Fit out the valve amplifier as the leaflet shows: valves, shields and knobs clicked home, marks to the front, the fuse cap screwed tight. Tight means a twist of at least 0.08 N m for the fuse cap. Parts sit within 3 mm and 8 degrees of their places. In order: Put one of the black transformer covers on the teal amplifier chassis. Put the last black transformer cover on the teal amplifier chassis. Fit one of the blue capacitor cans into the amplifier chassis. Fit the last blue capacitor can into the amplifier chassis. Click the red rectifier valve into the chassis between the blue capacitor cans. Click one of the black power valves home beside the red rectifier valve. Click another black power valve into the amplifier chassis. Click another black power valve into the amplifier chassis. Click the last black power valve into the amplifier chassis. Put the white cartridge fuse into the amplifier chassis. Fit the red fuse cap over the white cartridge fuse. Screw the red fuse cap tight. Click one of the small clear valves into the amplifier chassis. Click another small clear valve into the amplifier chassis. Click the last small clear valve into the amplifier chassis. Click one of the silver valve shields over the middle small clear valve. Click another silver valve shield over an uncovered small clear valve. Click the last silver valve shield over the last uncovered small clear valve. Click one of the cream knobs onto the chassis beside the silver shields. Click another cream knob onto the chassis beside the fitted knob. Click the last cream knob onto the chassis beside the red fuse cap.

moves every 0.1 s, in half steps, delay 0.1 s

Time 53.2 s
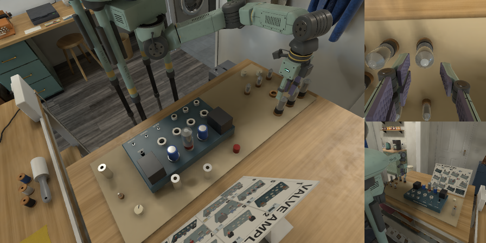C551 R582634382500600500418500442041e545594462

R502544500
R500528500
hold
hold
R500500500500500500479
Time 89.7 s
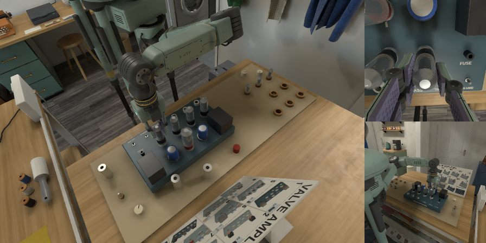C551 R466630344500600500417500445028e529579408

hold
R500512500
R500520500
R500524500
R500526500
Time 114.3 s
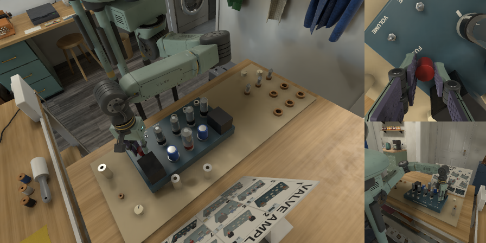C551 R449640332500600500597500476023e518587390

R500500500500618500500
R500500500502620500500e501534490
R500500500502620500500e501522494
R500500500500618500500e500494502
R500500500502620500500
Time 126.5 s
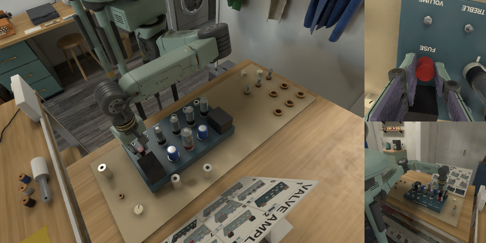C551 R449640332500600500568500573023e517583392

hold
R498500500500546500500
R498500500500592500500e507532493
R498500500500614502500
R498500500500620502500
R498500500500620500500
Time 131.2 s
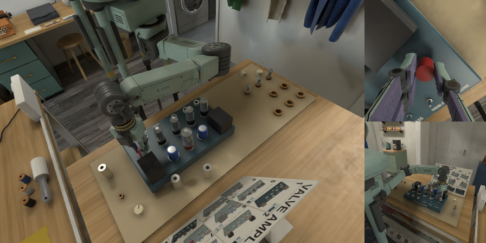C551 R449641333501600501401501515024e518596388

R500500500500502502510
hold
hold
R498500500
R498496500
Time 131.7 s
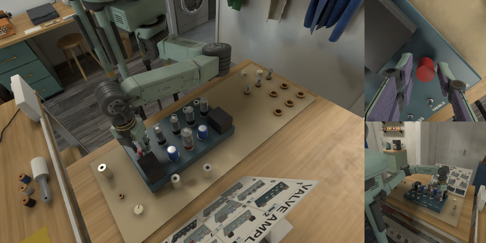C551 R449641333500600501401500516034e518596388

R500472500e495458508
R502442500500498500500e493436513
R509412507500496500500
R519402516500494500500
R538414527500488500500
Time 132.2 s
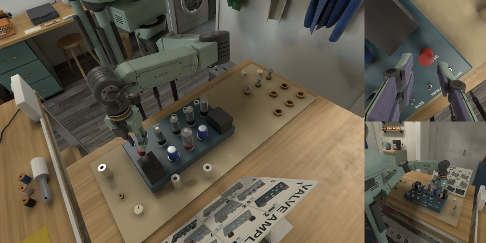C551 R450628334500600500401500515034e517587390

R557436543500482500500
R581468561500476500500
R600490575500470500500
R609502582502466500500
R613504586502464500500e566504624
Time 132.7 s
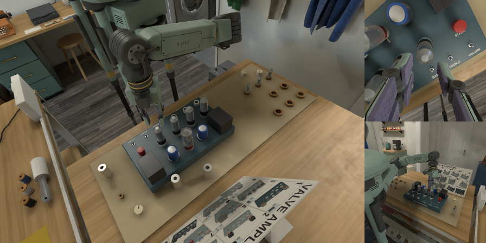C551 R466617345500600499400500498034e528581406

R613504584502464500500e550482641
R613502584502466498500e538482646
R609502584502466500500
R609504584502466500503e521516630
R611504584502466500500e502494639
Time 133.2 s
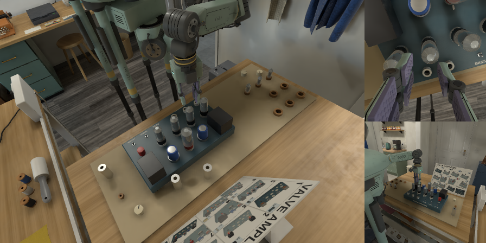C551 R497617369499600499407499464034e541581441

R611504584502466498500e490490634
R609514584502466498500e490512622
R607528582500466500500e484522613
R610538580500466500500e479522609
R606540579500466498500e467506600
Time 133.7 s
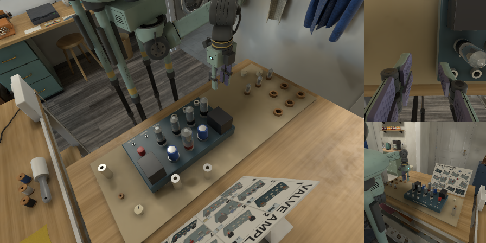C551 R525621390499600499422499438037e540583474

R604544579502468498500e462498589
R604544579502468498500e465506575
R600544575500470500500e475522562
R589544566500472498500
R562544546500480498500
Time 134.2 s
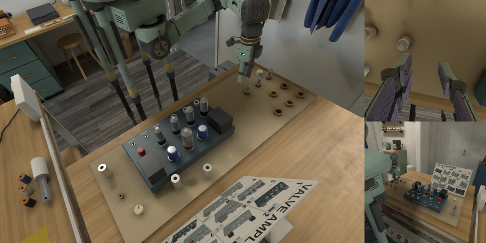C551 R551632410499600499442499419037e532587496

R532540523500490498500
R513528507
hold
hold
hold
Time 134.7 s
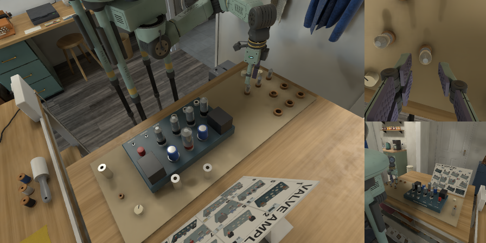C551 R558639415500600499447499415037e530591500

hold
R500518498502500500497
R500538496
R500550496500500500495
R500552498498498500497
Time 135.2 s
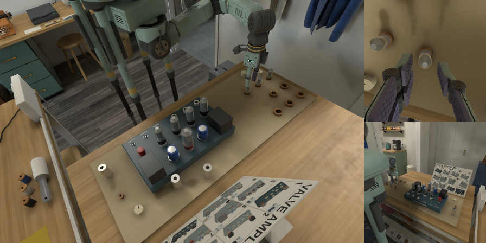C551 R558644414500600500447500415032e531593500

R500544502
R500534502500500500500
R500520500
hold
hold
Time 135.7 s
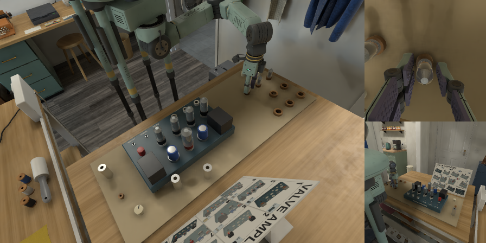C551 R558653414500600500448500415031e532598501

R500498500500500498479
hold
R500500500500500500500
hold
hold
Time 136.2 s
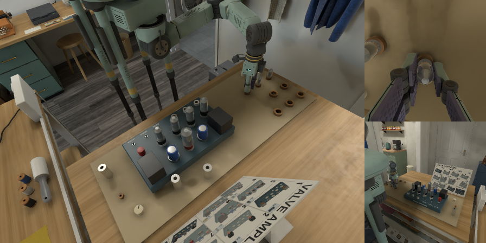C551 R558653414500600500448500415020e532598501

hold
hold
hold
R500472500
R496442498
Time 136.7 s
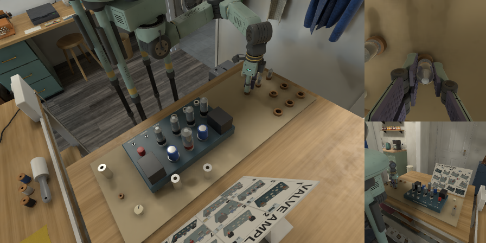C551 R558653414500600500448500415019e532598501

R473432488
R444440473
R411456458
R386466446
R376474443
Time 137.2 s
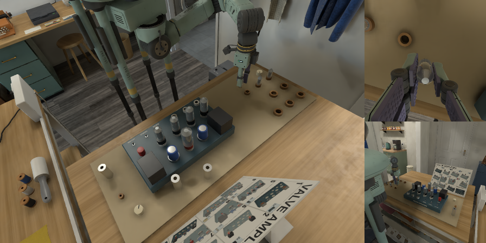C551 R544638408501600500448501415019e532589498

R373476441e515458443
R375476441e514452435
R375474441e517458421
R373474439e527480402
R375474439e526486390
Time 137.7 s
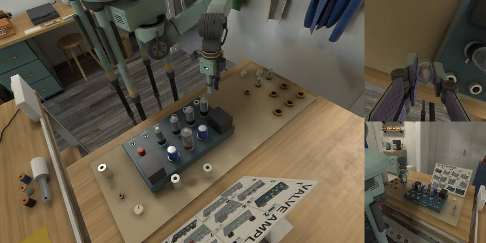C551 R512631393501600500448501415019e535578482

R386480446e524500386
R401488455e515496399
R432510470
R463528483
R487524493
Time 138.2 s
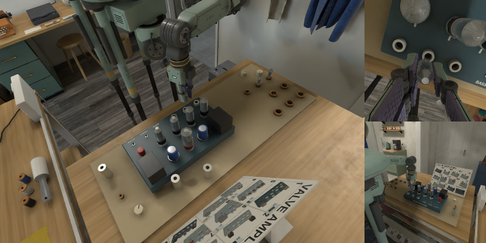C551 R488629382501600501448501415019e539575457

hold
hold
hold
R502514500
R502528500
R500530500
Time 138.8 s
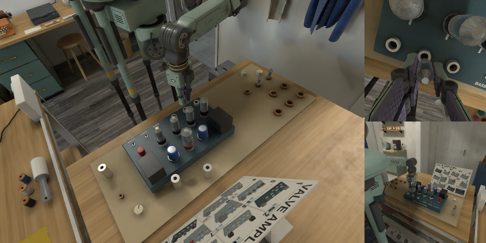C551 R488632381500600500448500415019e540577455

R500524500
R500520500
R500516500
R500512500
hold
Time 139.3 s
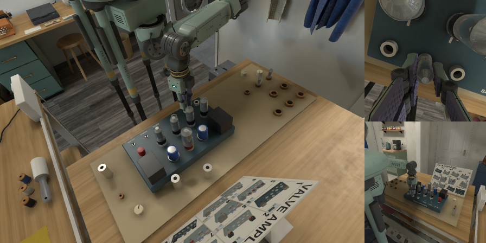C551 R487638382500600500448500415019e541579454

hold
hold
R500512500
R500518500
R500522498
R500524498
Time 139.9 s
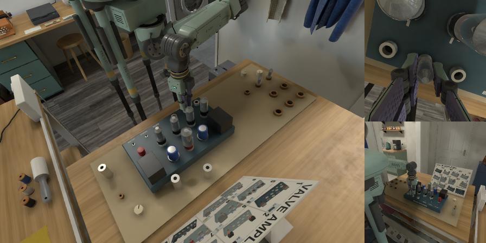C551 R487640382500600500448500415019e541579454

hold
hold
R500508498
R500500498
R500498500
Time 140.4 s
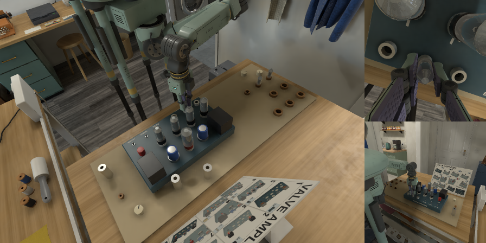C551 R487640382500600500448500415019e541579454

hold
hold
R500498498500500500511
hold
hold
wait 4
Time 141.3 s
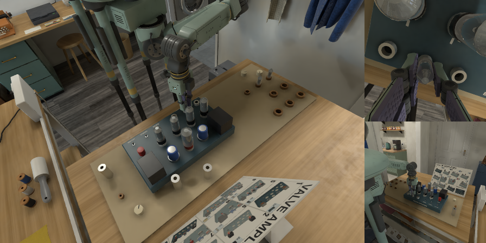C551 R487640382500600500448500415020e541579454

hold
hold
hold
R500484500
R500458500
